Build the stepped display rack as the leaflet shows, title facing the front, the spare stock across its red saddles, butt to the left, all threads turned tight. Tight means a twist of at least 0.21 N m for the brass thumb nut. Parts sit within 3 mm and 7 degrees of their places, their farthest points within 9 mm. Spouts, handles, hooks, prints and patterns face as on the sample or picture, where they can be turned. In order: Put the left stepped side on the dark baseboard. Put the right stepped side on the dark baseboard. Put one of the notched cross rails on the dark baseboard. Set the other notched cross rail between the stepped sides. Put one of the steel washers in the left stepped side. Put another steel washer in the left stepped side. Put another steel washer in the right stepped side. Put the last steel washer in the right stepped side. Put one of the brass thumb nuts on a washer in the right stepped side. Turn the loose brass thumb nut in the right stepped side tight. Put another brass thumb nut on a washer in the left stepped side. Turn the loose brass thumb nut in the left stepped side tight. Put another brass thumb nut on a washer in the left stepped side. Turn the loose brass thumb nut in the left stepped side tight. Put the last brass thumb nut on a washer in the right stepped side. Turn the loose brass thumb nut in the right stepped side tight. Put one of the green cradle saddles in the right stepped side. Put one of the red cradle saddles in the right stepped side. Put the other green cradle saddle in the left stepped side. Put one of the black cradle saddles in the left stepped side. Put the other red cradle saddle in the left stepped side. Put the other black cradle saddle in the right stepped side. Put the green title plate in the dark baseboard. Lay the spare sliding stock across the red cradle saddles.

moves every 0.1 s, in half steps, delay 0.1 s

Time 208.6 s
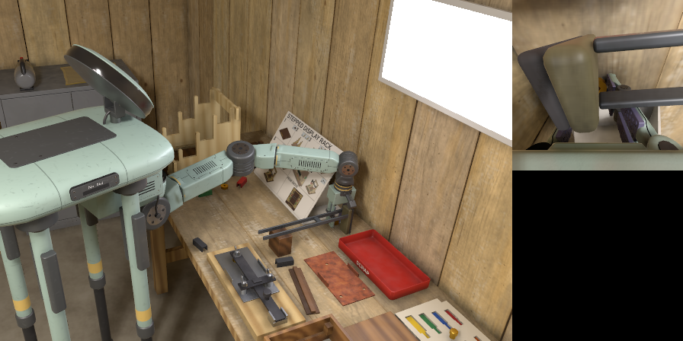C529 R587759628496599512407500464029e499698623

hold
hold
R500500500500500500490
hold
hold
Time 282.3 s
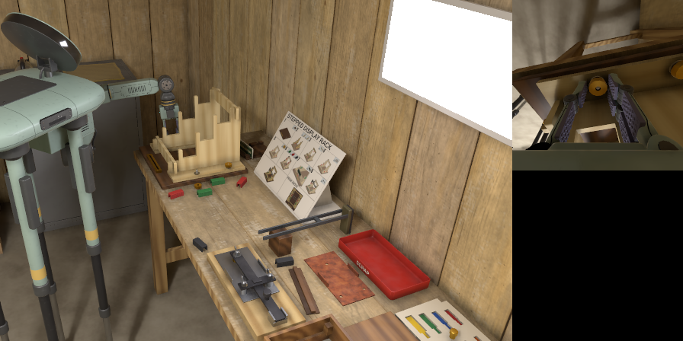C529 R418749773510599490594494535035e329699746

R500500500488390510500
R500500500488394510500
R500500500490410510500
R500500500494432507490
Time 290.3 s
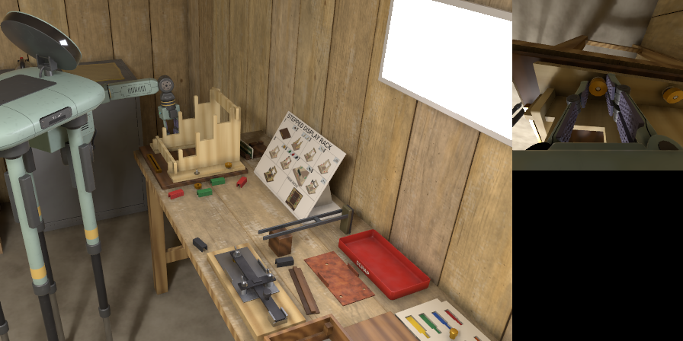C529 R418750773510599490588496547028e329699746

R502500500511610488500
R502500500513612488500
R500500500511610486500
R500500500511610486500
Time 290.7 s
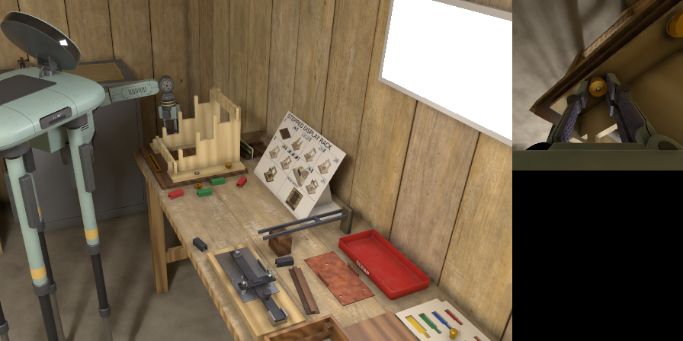C529 R418750773509599491594488467028e329702747

R500500500511612488500
R500500498511608488500e503522503
R500500498508590491500
R500500498506570493500
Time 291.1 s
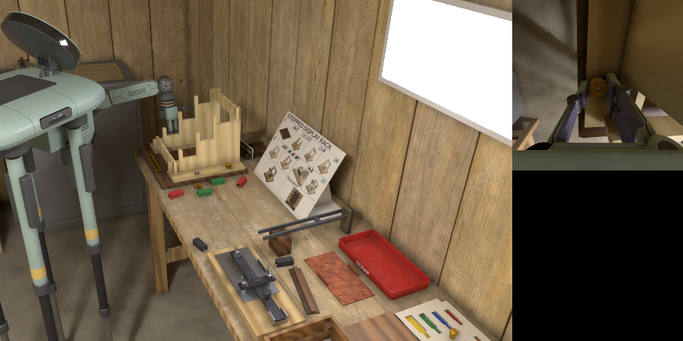C529 R418750773510599491541487410028e329706747

R500498498503540497500
hold
hold
hold
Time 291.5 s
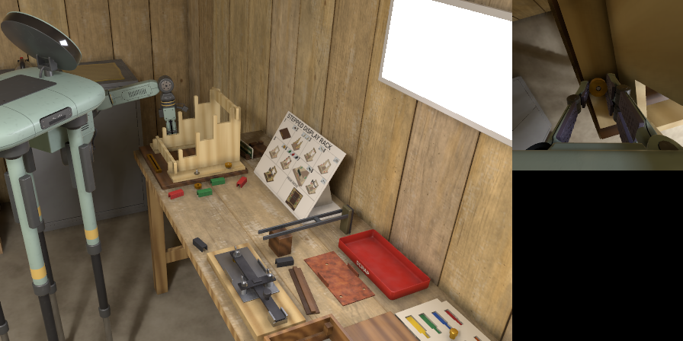C529 R418750773510599490517489402028e330708748

R500498498498492500510
R500498498498478502507
R500500498494444507500
R500502500490410510500
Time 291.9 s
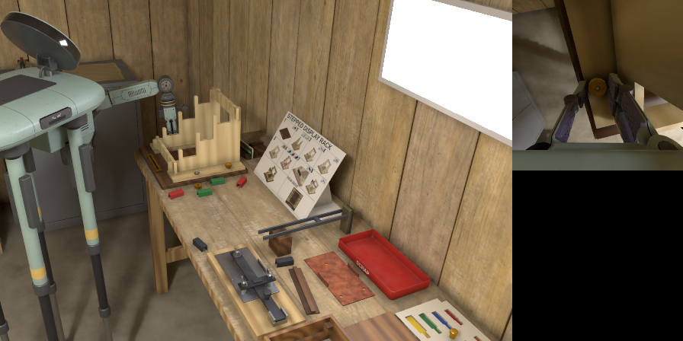C529 R419750773510599490529488405035e330707748

R500500500488392510500
R498500502490390510500
R500500500489388512500e497486497
R500500500489388512500
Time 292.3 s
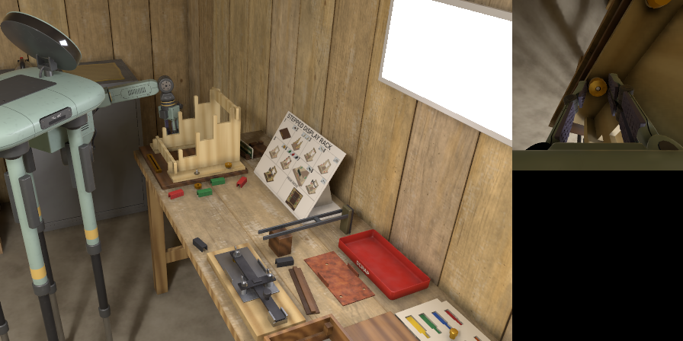C529 R418750773510599490589487455035e329704747

R500500500490392510500
R500500500488390510500
R500498500488388510500
R500500502489388512500e500484498
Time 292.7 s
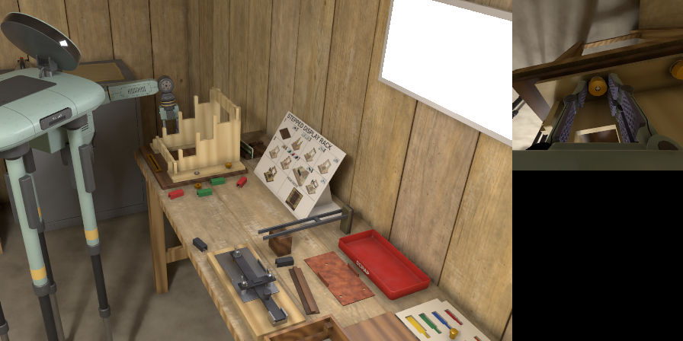C529 R419750773510599490593494535035e329700747

R500500500489392512500
R500500500488394510500
R500500500490410508500
R500498500492432507490
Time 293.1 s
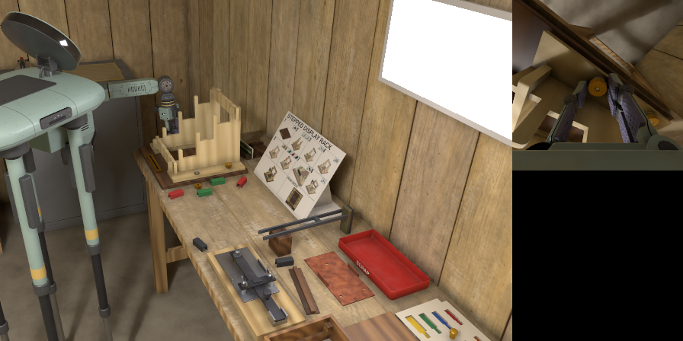C529 R418750773510599490540505591035e329696746

R500500500
R500500500500506500500
R500500500505554495500
R500500500510592490495
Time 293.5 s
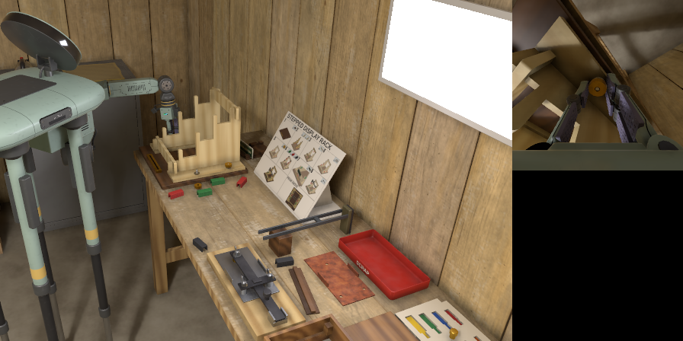C529 R418750773510599490528507596028e329694746

R500500500511608488500
R500500500510610490500
R500502500513608488500
R500502500513610486500e497528503
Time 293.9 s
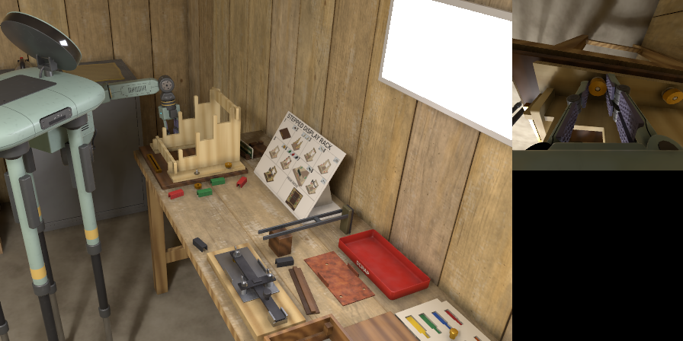C529 R418750773509599490588497548028e329698746

R500500500511612488500
R500500500511612488500
R500500498511608488500
R500500498511608486500
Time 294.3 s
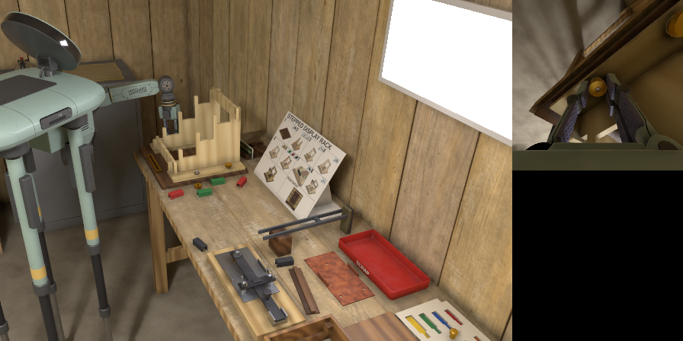C529 R419750773509599490594488467028e330703747

R500500500511612488500
R500500500511608488500
R500500500508592490500
R500500500506568493510
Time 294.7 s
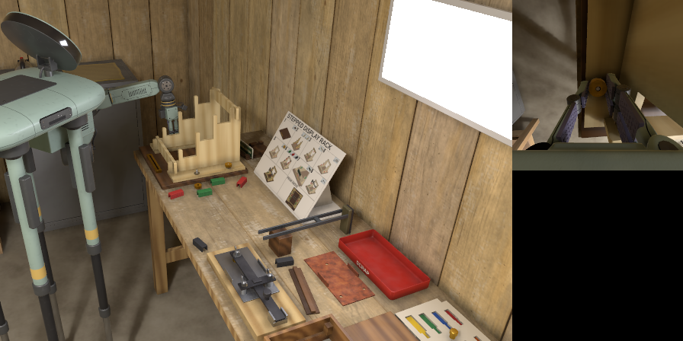C529 R419750773510599490541487410028e330706747

R500500500503532497507
R500500500500494500500
R498500500495452505500e498502500
R500500500492420509500
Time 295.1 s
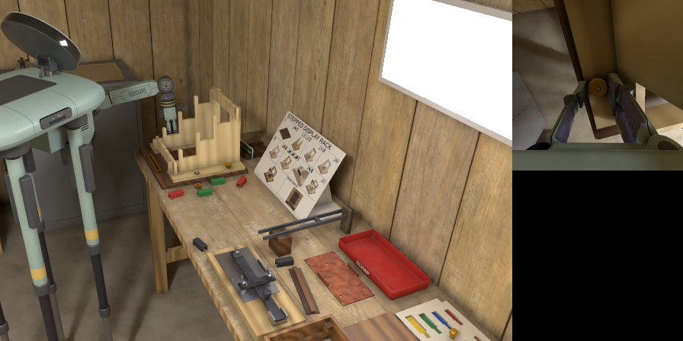C529 R418750773510599490528488405035e330707747

R500500500490404510500
R500500500490404510500
R500500500490404508500
R500500500490406508500
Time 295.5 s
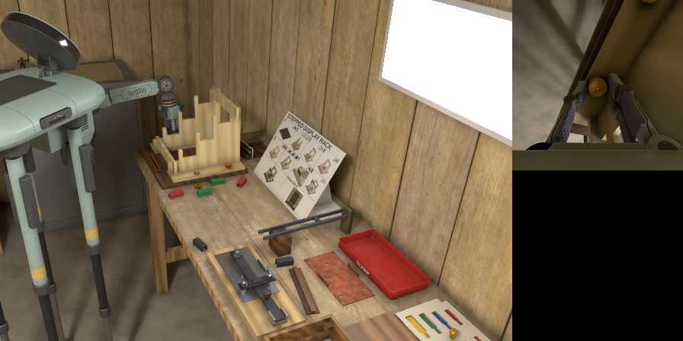C529 R418750773510599490583486446035e329705747

R500500500490404510500
R500500500492404510500
R500500500490404510500
R500498500490402510500e498488498
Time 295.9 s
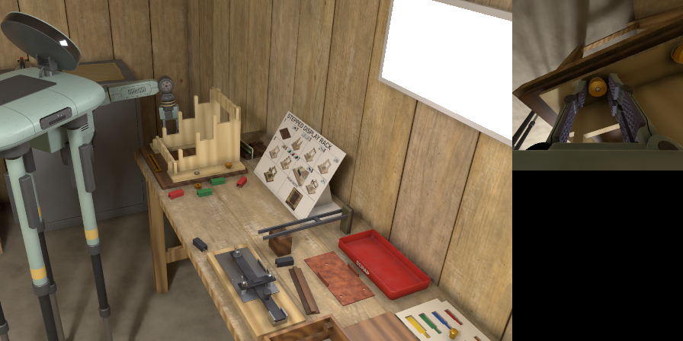C529 R419750773510599490598492515035e329702747

R500500500490404510500
R500500500490406510500
R500500500492422509500
R500500500495440505500
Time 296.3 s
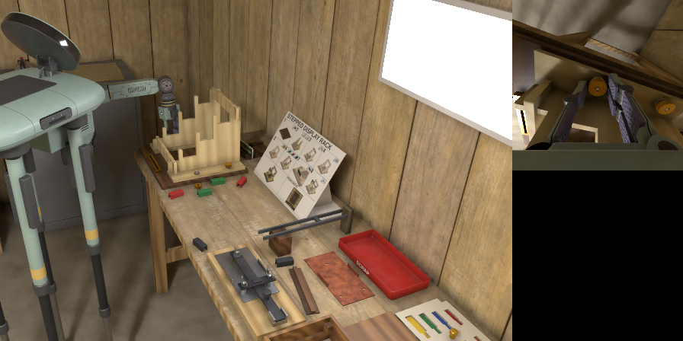C529 R419750773510599490566501575035e329698746

R500500500497466503500
hold
hold
hold
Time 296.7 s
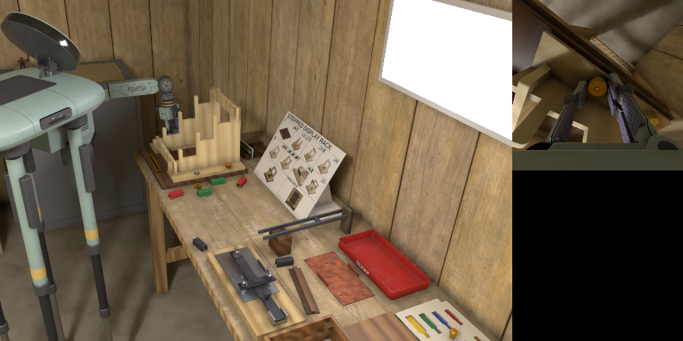C529 R419750773510599490548504588035e329696746

R500500500500508498490
R500500500503520497500
R500500500505550495500
R500500500508580493487
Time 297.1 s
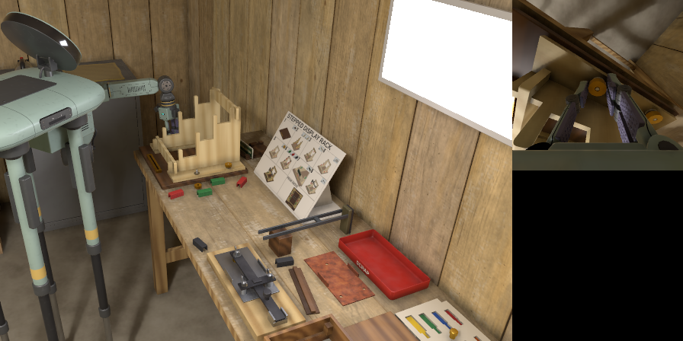C529 R419750773510599490558502581028e328697746

R500500500510594492500
R500500500510594490500
R500500500511596488500e499526504
R500500500509596488500
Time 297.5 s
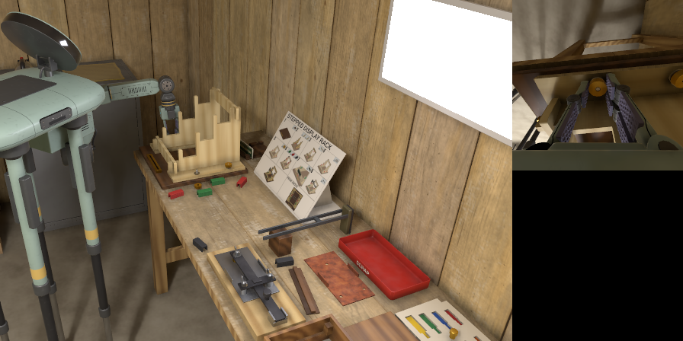C529 R418750773509599490596494526028e329700747

R500500500511598488500
R500498500511596488500
R500498500509596488500
R500498500509594488500
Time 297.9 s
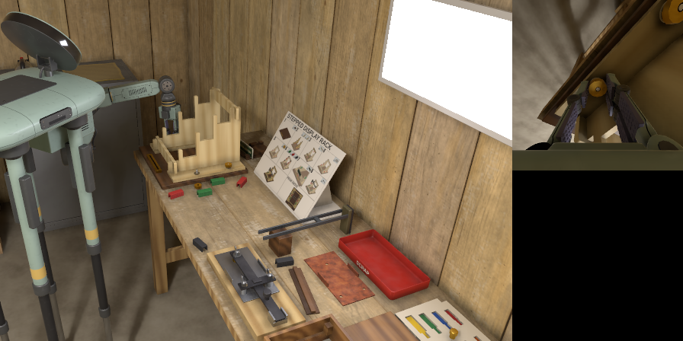C529 R419750773509599491588488455028e330704747

R500498500509596488500
R498498500508598490500
R500498500508584491500
R500500498506562493500
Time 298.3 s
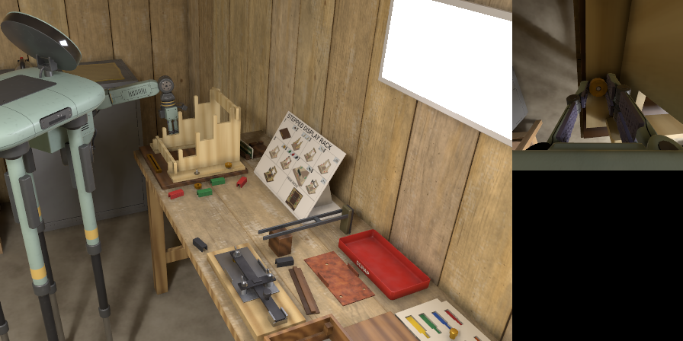C529 R419750773510599490539488409029e330707747

R498500498503536495500
R498500500498514498500
R496500499
hold
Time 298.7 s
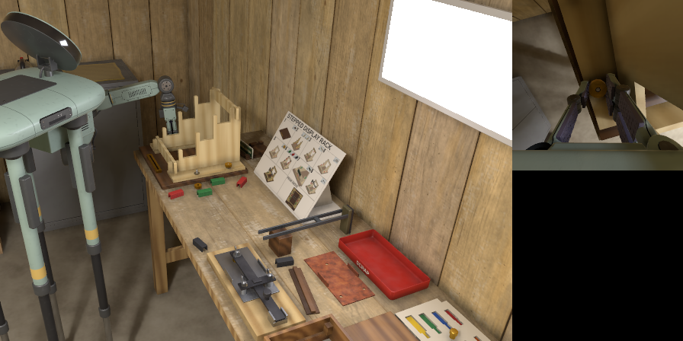C529 R419750773511599491518489402027e330708748

R496500499498502502510
R496500499498502502509
hold
hold
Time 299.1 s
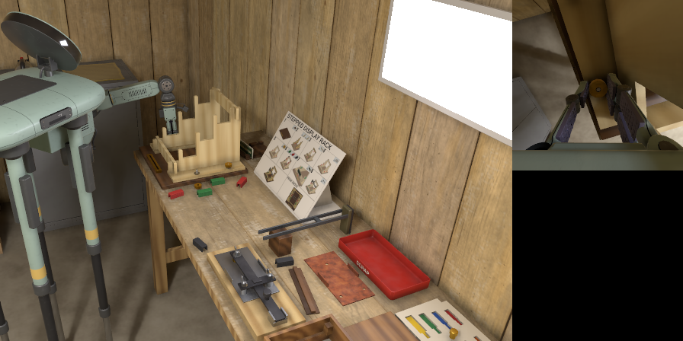C529 R419750773510599490517489402034e330708748

R500500498500500500500
hold
R500500500
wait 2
R498484502
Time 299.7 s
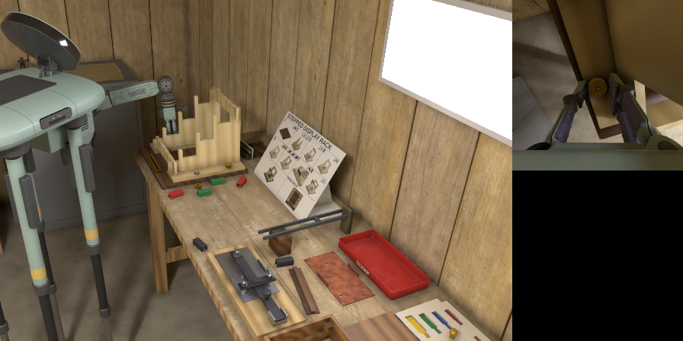C529 R418750773510599490517489402037e330708748

R497470503500500500509
R497462503
R496460501500502500500
R494450501500506502500e505460497
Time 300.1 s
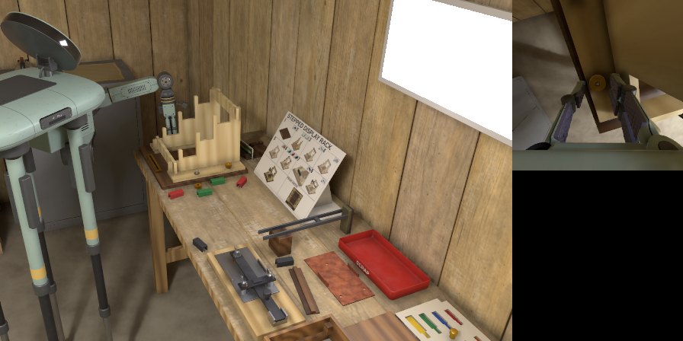C529 R418745774510599490517489402044e330705747

R493434496502512502500e502434490
R491414486503518505500e505414485
R489404473503520505500e504418480
R490404453501524504500
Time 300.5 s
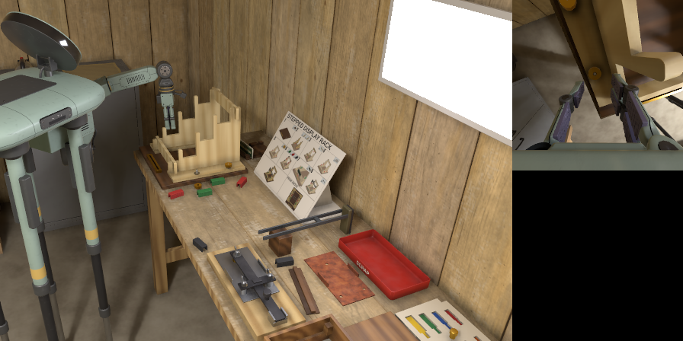C529 R416731772507599490509490401046e330692745

R488416434501526506500
R491438418503524507500
R494454405503522505500
R496470395503522505500
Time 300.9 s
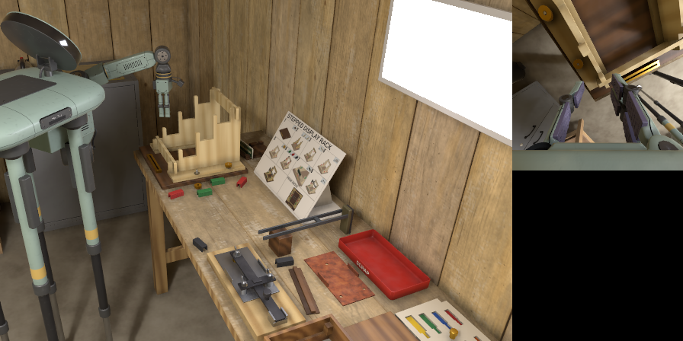C529 R414713759502600492491492401046e330680742

R500484394501520504500
R507498391501520504500
R516510389501522504500
R530522398501522504500
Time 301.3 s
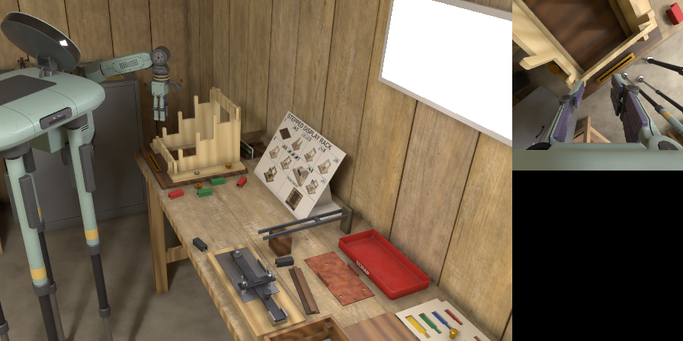C529 R414709736498600495475494403046e330675739

R543532403501522504500e566506514
R558536410503522505500e585508514
R564534420503522503500
R570532423503522503500
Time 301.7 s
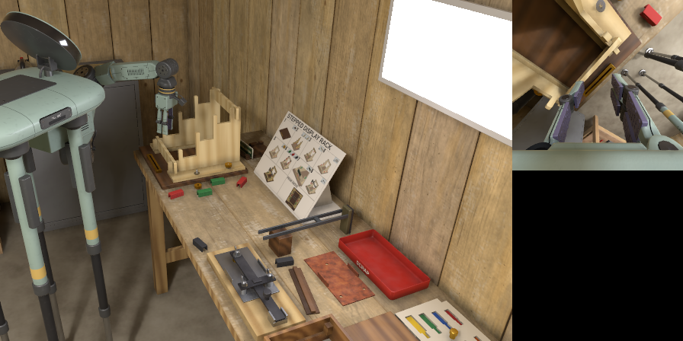C529 R423714715493600498460496409046e343674741

R576532422503522503500
R577536426504522501500
R574540430504522501500
R569548435504524501500
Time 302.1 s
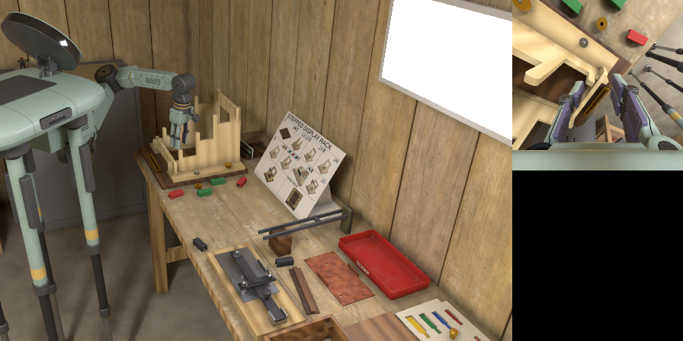C529 R439722698491600503445497417046e366673739

R566560439504524501500
R553576452504524501500
R538580467504520499500
R522568482502514498500
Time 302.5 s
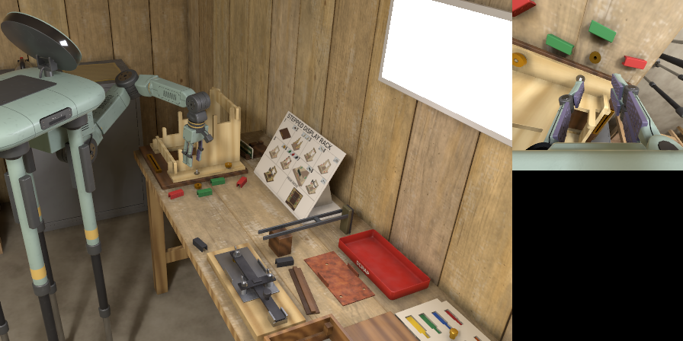C529 R453734686489599508431499427046e386676734

R512542492500508498500
R505522497
hold
hold
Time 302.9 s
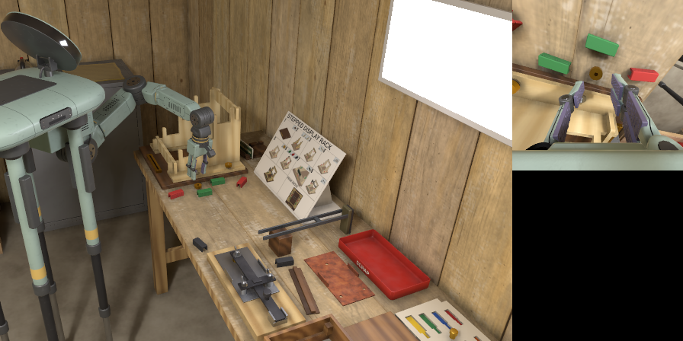C529 R456745683490599510426500433046e391681733

R500500502
R500502502500502500500
R500512502500506500500
R499524504500512500500
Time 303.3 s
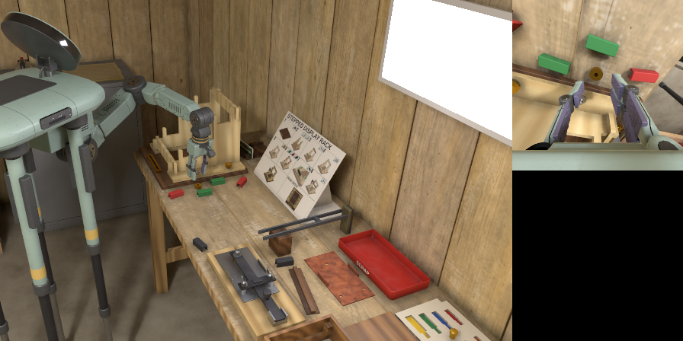C529 R456745683491599510426500433046e391681733

R499534504500516500500
R501536504500518500493
R502524502500512500500
R500516502
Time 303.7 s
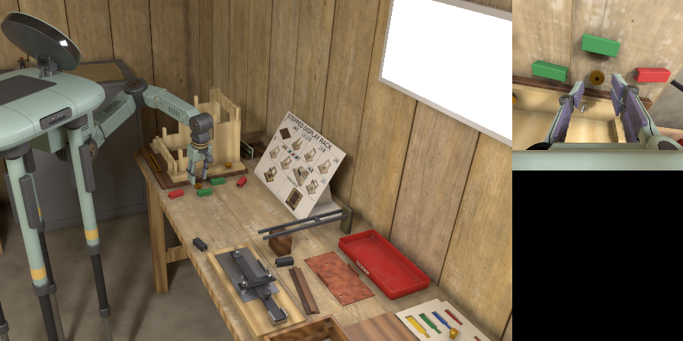C529 R456751684492599511419500441044e391684734

R500520500
R500526500
R500526500
R500520500
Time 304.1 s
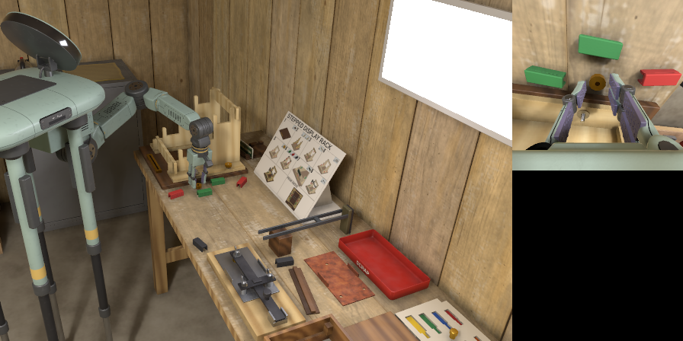C529 R456756684492599511418500443039e392687735

R500510500
hold
hold
R500500500500500500482
hold
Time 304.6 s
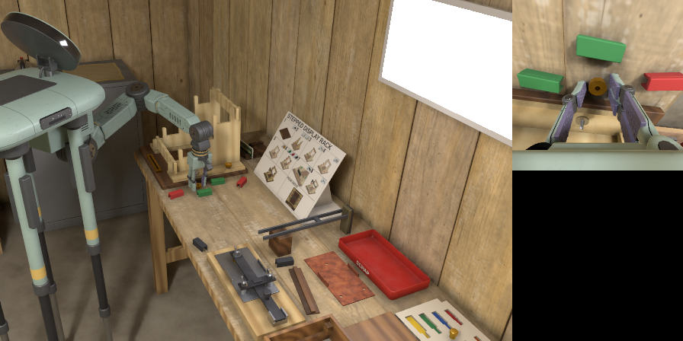C529 R456759684492599511418500443039e392688735

hold
hold
hold
hold
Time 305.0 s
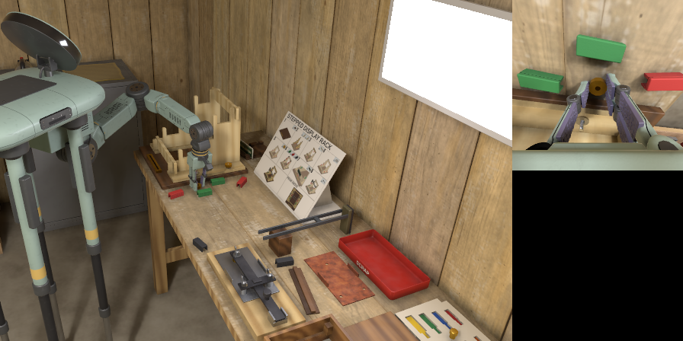C529 R456759684492599511418500443028e392688735

hold
R500500500500500500490
hold
hold
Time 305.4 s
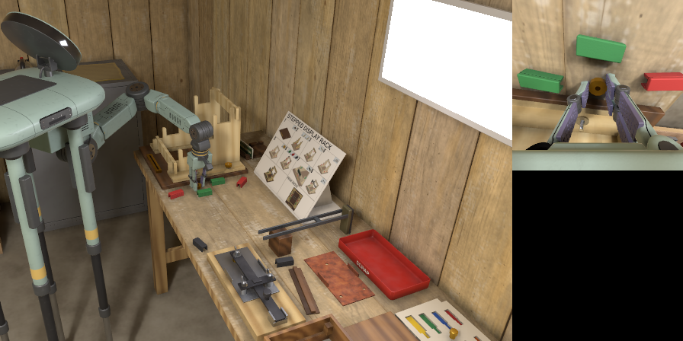C529 R456759684492599511418500443027e392688735

hold
hold
R500488500
R500472500500502500500
R500454500500510500500
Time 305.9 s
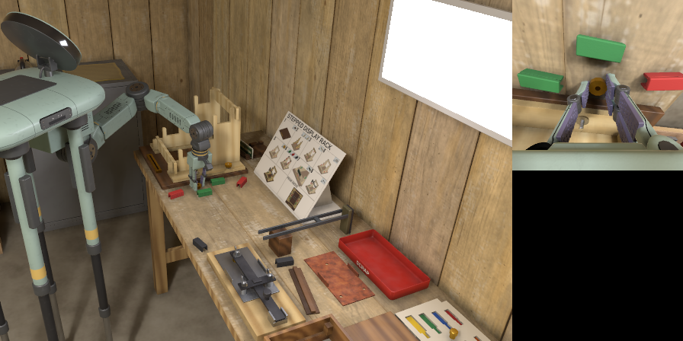C529 R456758684492599511418500443027e392688735

R498440502500520500500
R494428507500528500500
R493426515500532500500
R491434531502534500500
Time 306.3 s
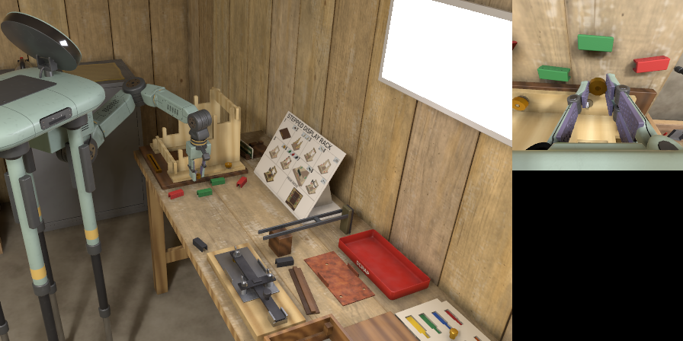C529 R456745685494599512411500455027e389682735

R490448547502534500500
R491476561500534500500
R492504564500530500500
R497520544500522502500
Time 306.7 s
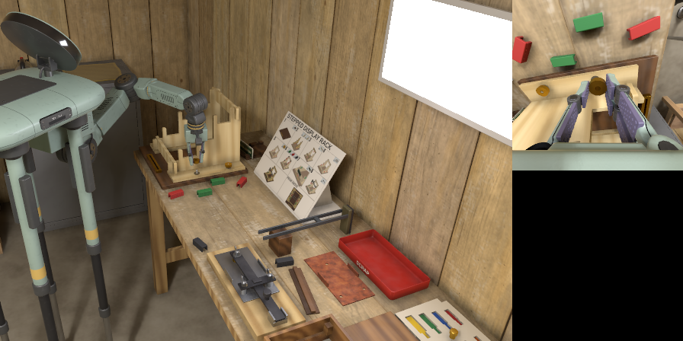C529 R454735694498599514402501479027e381680738

R500522520502516500500
R501516506
hold
hold
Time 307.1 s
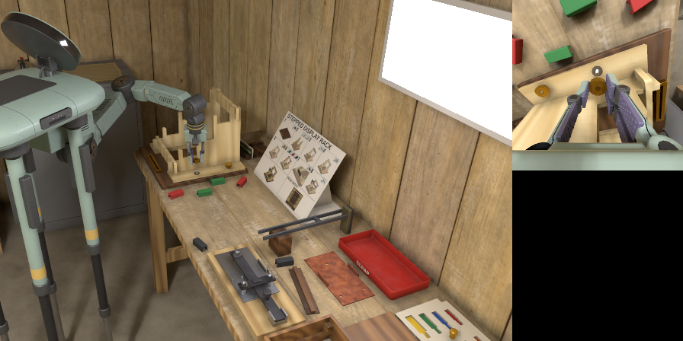C529 R453739700499599514400500491027e378684740

hold
R500510498
R500522498
R501530496
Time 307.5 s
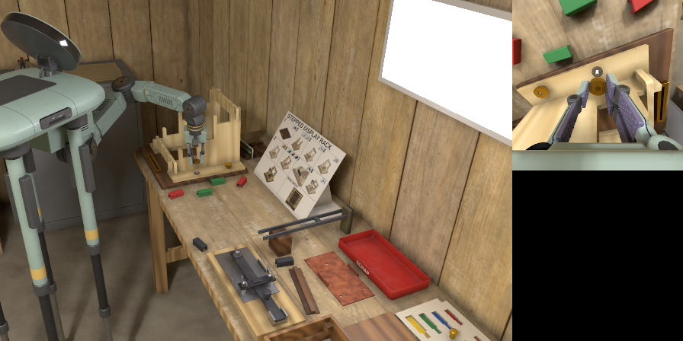C529 R453740700499599514400500491027e378684740

R501528496
R500522498
R500516500
R500514500
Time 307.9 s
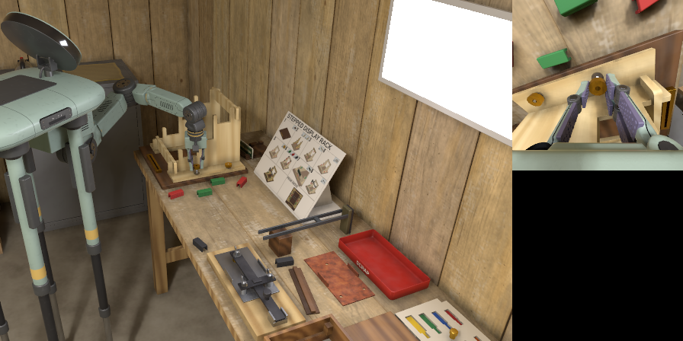C529 R453746700499599514400500491027e379687741

R500514500
R500512500
R500508500
hold
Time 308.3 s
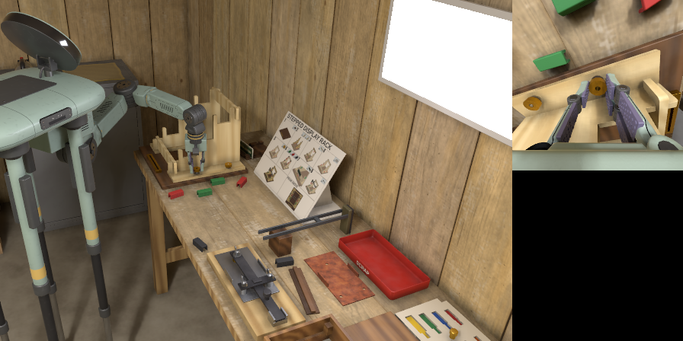C529 R453749700499599514400501491027e379688741

hold
R500500500500508502506
R500500500499522504500
R500500500500556508500
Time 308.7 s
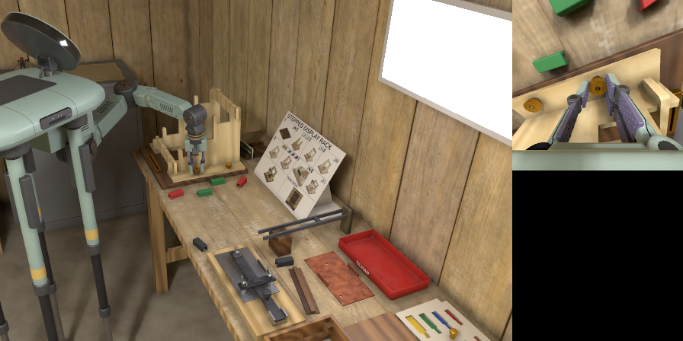C529 R453749700499599514400500496027e379688741

R498500500499590514500
R498500500498608518500
R498498500501608516500
R498498500501612516500
